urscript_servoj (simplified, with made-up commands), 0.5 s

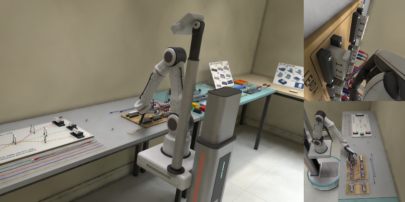R joints 7 11 143 -135 70 59, 467 -294 74, -18 -91 -36, 98 -19 0, 0, tips 25 54 154, 26 76 157, 10 64 89, -14 61 79, -32 60 72. Torso joints 414. Base. Camera -766 1263 785, 61 -73 -31, -74 -66 12
servoj([0.1305, 0.1964, 2.4907, -2.3533, 1.2248, 1.0348])
rq_move(255)
set_thumb([0.025, 0.054, 0.154])
set_index([0.026, 0.076, 0.157])
set_middle([0.010, 0.064, 0.089])
set_ring([-0.014, 0.061, 0.079])
set_little([-0.032, 0.060, 0.072])
set_torso([0.414])
set_base([0.000, 0.000, 0.0000])

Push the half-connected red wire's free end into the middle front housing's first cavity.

servoj([0.1163, 0.2101, 2.4924, -2.3511, 1.2391, 1.0428])
set_thumb([0.027, 0.065, 0.149])
set_index([0.028, 0.065, 0.151])
set_middle([0.010, 0.064, 0.090])
set_ring([-0.015, 0.061, 0.080])
set_little([-0.031, 0.060, 0.072])
